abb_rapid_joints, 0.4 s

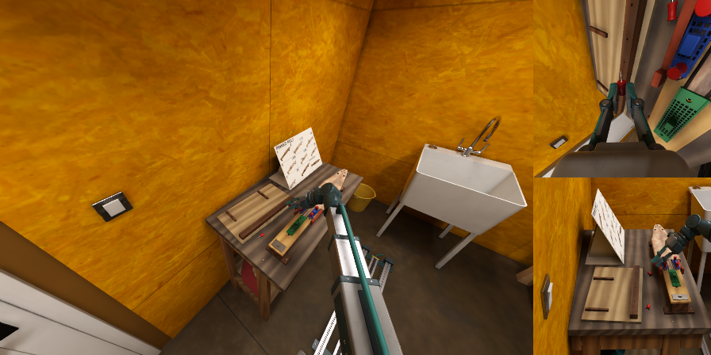R joints -34 90 104 104 44 -73 20, 571 540 124, -13 72 -68, 8 -68 -73, 11. Torso joints 646. Base. Camera 20 226 788, 60 51 -62, 65 -76 0
MoveAbsJ [-34.3,90.3,104.0,104.0,44.3,-73.1,19.7], vmax, fine, tool0;
g_MoveTo 10.9;
Set_torso [646.1];
Set_base [0.0,0.0,0.0];

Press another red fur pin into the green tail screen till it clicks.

MoveAbsJ [-30.7,84.8,79.3,79.3,65.8,-69.0,42.1], vmax, fine, tool0;
g_MoveTo 0.1;
